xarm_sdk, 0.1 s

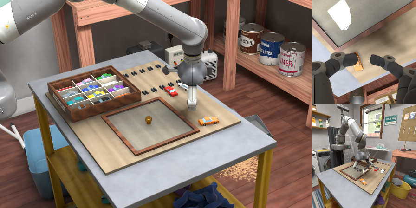R 735 -206 86, 3 6 -100, 56 82 7, 22, tips 0 -24 158, 30 125 157, 0 21 160, -30 123 158. Base. Camera -33 -1313 914, 42 74 -52, 86 -51 -4
arm.set_servo_cartesian([735.2, -206.0, 86.0, 176.0, -0.4, 145.7])
arm.set_gripper_position(124)
arm.move_thumb(0.0, -24.1, 158.2)
arm.move_index(30.3, 124.6, 157.1)
arm.move_middle(0.0, 21.4, 160.1)
arm.move_ring(-30.3, 123.1, 158.5)
base.move(0.0, 0.0, 0.0)

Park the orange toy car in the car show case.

arm.set_servo_cartesian([759.2, -232.9, 84.6, 176.0, 0.0, 156.9])
arm.move_thumb(0.0, -24.4, 158.4)
arm.move_index(30.3, 124.7, 157.1)
arm.move_middle(0.0, 21.5, 160.1)
arm.move_ring(-30.3, 124.6, 157.1)
